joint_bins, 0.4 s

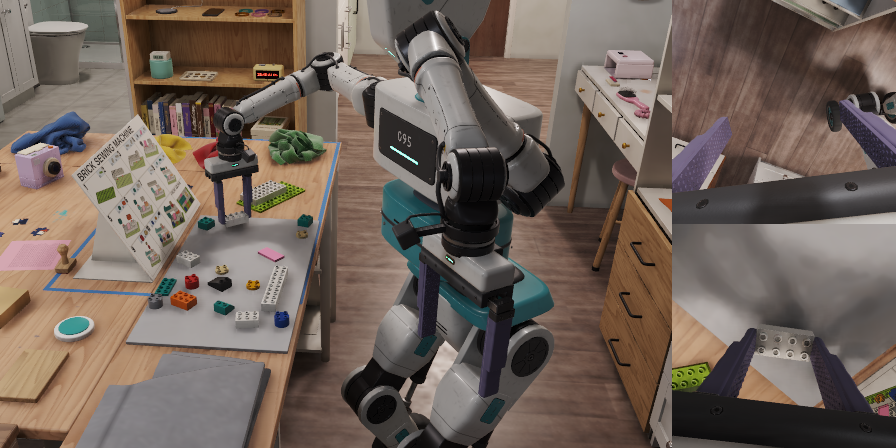R joints 79 96 -96 104 87 -73 -86, 323 -529 43, 0 0 -100, 100 8 0, 62. L joints 143 -10 117 102 40 71 110, 355 471 287, 0 0 -100, 0 -100 0, 128. Torso joints 302. Base. Camera 838 1064 861, -41 -79 -45, -89 45 1

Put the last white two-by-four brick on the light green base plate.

141 162 126 130 133 118 145 104 128 128 128 128 128 129 128 255 127 128 128 128
